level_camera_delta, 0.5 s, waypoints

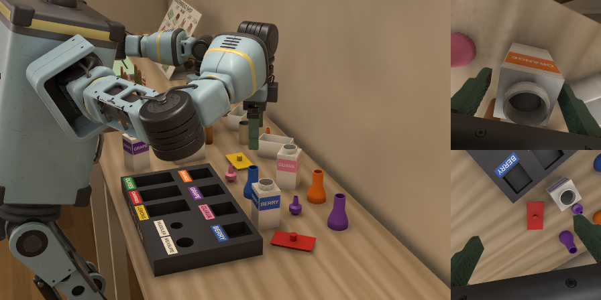R 64 538 1216, 0 100 0, 13 0 99, 110. L -72 748 1890, -1 100 0, 88 1 47, 80. Base. Camera 829, 0 43 90, 100 1 0

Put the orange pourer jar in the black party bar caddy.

R500500500 L500500501500500500471 B500500500
